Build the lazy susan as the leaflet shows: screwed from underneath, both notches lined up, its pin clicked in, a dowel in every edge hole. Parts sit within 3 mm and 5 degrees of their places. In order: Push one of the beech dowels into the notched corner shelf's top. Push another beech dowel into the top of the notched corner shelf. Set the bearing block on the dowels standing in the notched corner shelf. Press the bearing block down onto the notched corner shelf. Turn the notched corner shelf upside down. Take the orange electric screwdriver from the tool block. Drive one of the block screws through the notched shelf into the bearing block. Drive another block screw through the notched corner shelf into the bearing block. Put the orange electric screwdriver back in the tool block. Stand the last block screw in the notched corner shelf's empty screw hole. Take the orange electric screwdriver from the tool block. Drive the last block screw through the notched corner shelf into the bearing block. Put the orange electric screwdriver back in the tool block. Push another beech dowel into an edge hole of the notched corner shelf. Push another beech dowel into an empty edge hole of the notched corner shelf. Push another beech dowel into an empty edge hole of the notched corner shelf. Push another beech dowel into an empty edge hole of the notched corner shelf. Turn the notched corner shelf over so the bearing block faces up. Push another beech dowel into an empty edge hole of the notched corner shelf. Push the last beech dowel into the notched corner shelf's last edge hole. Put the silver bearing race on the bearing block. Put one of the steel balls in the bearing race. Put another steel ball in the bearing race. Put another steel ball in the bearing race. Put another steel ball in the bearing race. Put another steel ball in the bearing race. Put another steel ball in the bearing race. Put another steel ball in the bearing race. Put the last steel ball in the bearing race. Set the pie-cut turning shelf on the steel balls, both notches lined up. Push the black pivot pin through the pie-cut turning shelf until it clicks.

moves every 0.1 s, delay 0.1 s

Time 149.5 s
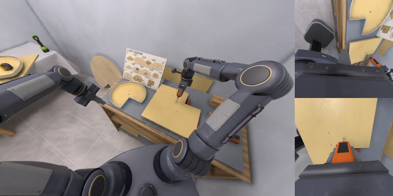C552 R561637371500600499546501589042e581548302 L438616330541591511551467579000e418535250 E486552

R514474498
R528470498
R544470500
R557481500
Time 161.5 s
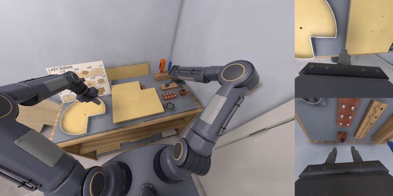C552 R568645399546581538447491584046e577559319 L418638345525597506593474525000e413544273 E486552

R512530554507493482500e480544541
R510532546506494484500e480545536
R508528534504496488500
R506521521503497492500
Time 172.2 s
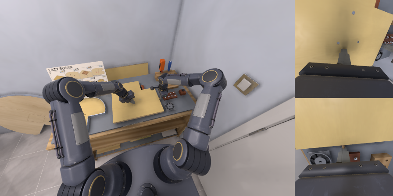C552 R530676386502600501475500597000e574577335 L472670370540591511588458524000e427566308 E486552

hold
hold
hold
hold
R491500499 L504514501
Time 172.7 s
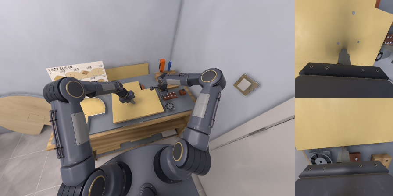C552 R530676385503600501475500597000e573577336 L472670370540591511588459524000e428566308 E486552

R499498502500498504540 L501511500
R505486505502497500540 L500501500
R511471511505496495540 L499491500
R518458520509493488540e495479490 L499481500
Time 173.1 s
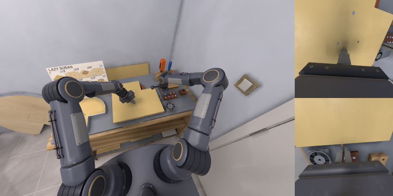C552 R532672386503600503472498596012e575576333 L472669369541591511588458523000e428565306 E486552

R525454530513490483527 L500476497
R533467544515488477500 L499484497
R539485555516487473500
R541495560516488471500
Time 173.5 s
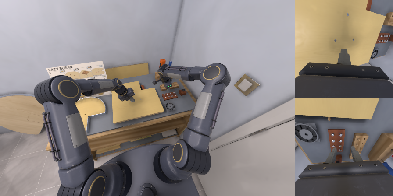C552 R544657402528593524456491589046e571568331 L472662369541590512587457523000e428561303 E486552

R542497561515488470500
R539505555513489472500e478530523 L500500499
R533515547511491475500e481537523
R522522531507495483500e485535519
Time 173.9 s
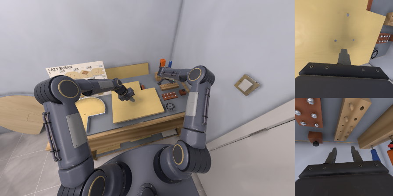C552 R561657427556568547439496579046e561576338 L472662369541590512587457523000e428561303 E486552

R511522517504497490500
R505515506502498495500
R501506500
hold
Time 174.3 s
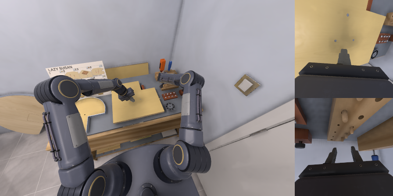C552 R566664434563558553435500576046e557587343 L472662369541590512587457523000e428561303 E486552

hold
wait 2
R499500498
hold
hold
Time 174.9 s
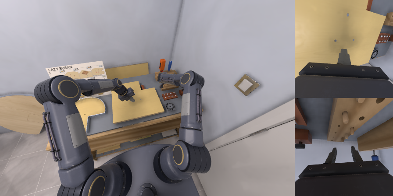C552 R566665434562558553435500576046e557587344 L472662369541590512587457523000e428561303 E486552

R500499498
hold
hold
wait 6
R500507499501500500478
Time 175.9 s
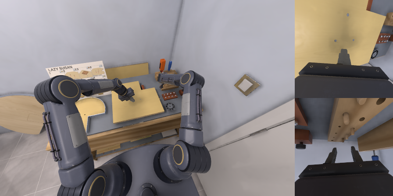C552 R566665434562558553435500576046e557587343 L472663369541590512587457523000e428561303 E486552

R500514499
R500516499
R500511499
R500507498
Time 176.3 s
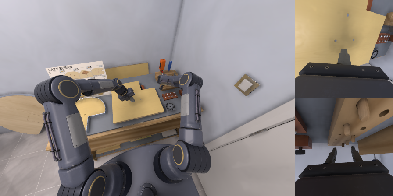C552 R566670434562557553435499576044e556590345 L472663369541590512587457523000e428561303 E486552

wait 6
R499498499
hold
hold
R500498499
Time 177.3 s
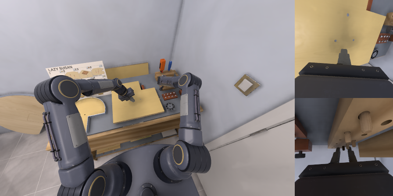C552 R566672434562557553435499576024e555591345 L472663369541590512587457523000e428561303 E486552

hold
hold
R500499499500500500476
hold
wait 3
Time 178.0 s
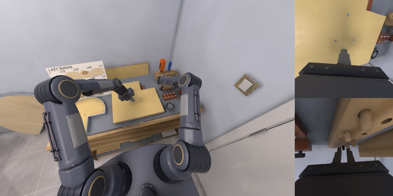C552 R566671434562557553435499576008e556591345 L472663369541590512587457523000e428561303 E486552

hold
R499497498
R499488498500501500500
R497476495502502502500
